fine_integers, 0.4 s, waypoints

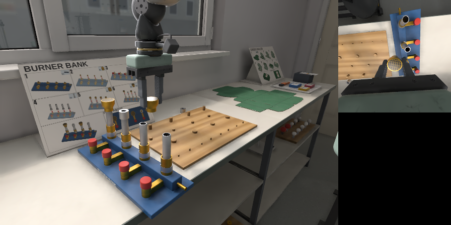R 504 -343 191, 0 0 -100, 94 34 0, 39. Base. Camera 655 156 358, -35 -86 -36, -93 37 1
50355,-34286,19084,18057,25698,-15,3885,0,0,0

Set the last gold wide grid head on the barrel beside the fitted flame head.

53691,-30718,18153,18051,25685,27,2892,-1,3,1
